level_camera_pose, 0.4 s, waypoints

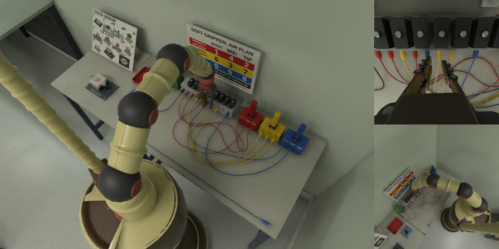R 16 1207 867, 1 100 0, 83 -1 -56, 27. Base. Camera 2135, -7 85 52, 100 9 0
R504802467501600500583499444027 B500500500

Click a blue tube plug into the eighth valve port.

R473800455500600500599500484027
